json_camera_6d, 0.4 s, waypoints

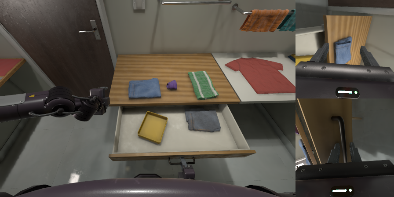R 196 360 686, -2 -31 95, 2 95 31, 25. L -214 -7 618, 0 -21 98, 0 -98 -21, 80. Base. Head 0 52. Camera 1451, 0 -61 -79
{"right": {"position": [0.196, 0.360, 0.686], "rotation": [1.000, -0.024, 0.012, 0.019, 0.952, 0.306], "gripper": 0.025}, "left": {"position": [-0.214, -0.007, 0.618], "rotation": [-1.000, -0.003, 0.001, 0.002, -0.978, -0.207], "gripper": 0.080}, "base": [0.000, 0.000, 0.000], "head": [0.002, 0.907]}

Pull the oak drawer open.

{"right": {"position": [0.196, 0.360, 0.683], "rotation": [1.000, -0.024, 0.013, 0.019, 0.952, 0.304], "gripper": 0.035}, "left": {"position": [-0.214, -0.007, 0.618], "rotation": [-1.000, -0.002, 0.000, 0.002, -0.978, -0.207], "gripper": 0.080}, "base": [0.000, 0.000, 0.000], "head": [0.002, 0.905]}
